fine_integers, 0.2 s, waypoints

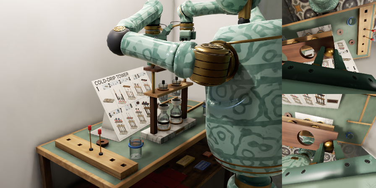R 452 -247 357, 1 0 -100, 40 -92 0, 27. L 455 4 357, 0 -1 -100, 43 90 -1, 27. Base. Camera -297 960 564, 63 -73 -27, -76 -65 -2
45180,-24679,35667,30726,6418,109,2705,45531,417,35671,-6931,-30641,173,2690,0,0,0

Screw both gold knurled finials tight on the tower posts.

45279,-24612,35516,31476,-1073,50,10,45580,398,35423,-14046,-28176,57,20,4,6,-3
